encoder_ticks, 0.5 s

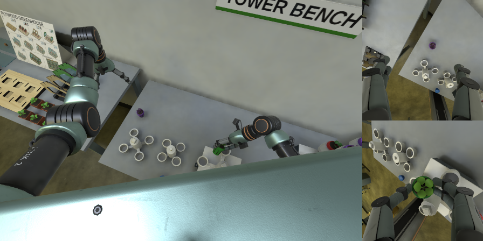R joints -23 28 114 55 -82 98, 309 -226 918, 3 49 -87, 1 -87 -49, 39, tips 0 -28 145, 12 28 147, -12 28 147. L joints 51 0 48 0 -98 90, 656 237 1031, 0 0 -100, 0 -100 0, 126, tips 0 75 145, 12 -74 147, -12 -74 147. Torso joints 879. Base. Head -9 63. Camera 116 -10 1621, 45 -7 -89, -15 -99 0
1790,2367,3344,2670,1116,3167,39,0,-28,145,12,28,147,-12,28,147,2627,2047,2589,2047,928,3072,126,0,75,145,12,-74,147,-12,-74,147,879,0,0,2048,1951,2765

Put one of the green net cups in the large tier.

1660,2189,3465,2446,1196,2713,25,0,-20,143,12,22,146,-12,21,145,2627,2048,2588,2047,929,3072,126,0,75,145,12,-74,147,-12,-74,147,879,0,0,2048,1951,2765
